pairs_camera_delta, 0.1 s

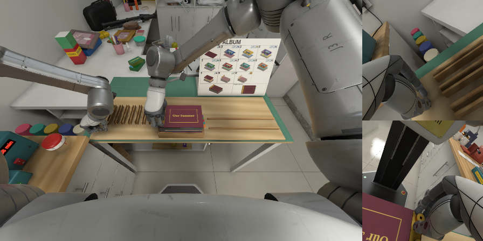R -86 2 517, 0 57 82, -26 79 -55, 11, tips 16 37 135, 26 63 135, 7 64 135, -11 44 71. L -385 44 595, 0 57 82, 100 0 0, 0, tips 17 -41 133, 18 -62 134, 7 -47 79, -11 -44 69. Base. Head 0 55. Camera 537, 0 -57 -82

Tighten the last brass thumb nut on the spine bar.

R: position x=+0 y=+0 z=+0 rotation rx=-0.1 ry=+17.1 rz=+25.3 grip=-11 thumb thumb_x=+2 thumb_y=+20 thumb_z=-7 index index_x=-2 index_y=-9 index_z=-3 middle middle_x=-1 middle_y=-7 middle_z=-4 ring ring_x=+0 ring_y=+0 ring_z=-3 | L: position x=+0 y=+3 z=+4 rotation rx=-0.2 ry=+0.0 rz=+0.1 grip=+3 thumb thumb_x=+0 thumb_y=+4 thumb_z=+1 index index_x=-1 index_y=-4 index_z=+1 middle middle_x=+0 middle_y=+0 middle_z=+0 ring ring_x=+0 ring_y=+0 ring_z=+0 | base forward=+0 left=+0 turn_left=+0.0 | head pan=+0.0 tilt=-0.1
